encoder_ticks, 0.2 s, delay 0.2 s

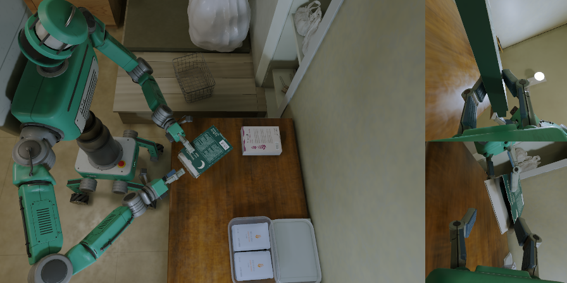R joints 80 73 64 127 -67 17 76, 463 -229 623, 65 72 -23, 51 -19 84, 66. L joints 29 8 121 102 -13 24 -59, 513 -137 635, 67 -74 -1, -12 -11 99, 23. Torso joints 242. Base. Camera 567 -620 1787, 2 42 -91, 100 6 5
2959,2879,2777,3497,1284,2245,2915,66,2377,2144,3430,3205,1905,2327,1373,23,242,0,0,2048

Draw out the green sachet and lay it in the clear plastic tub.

2978,2800,2782,3443,1266,2321,2784,66,2413,2153,3448,3197,1923,2346,1340,15,241,0,0,2048
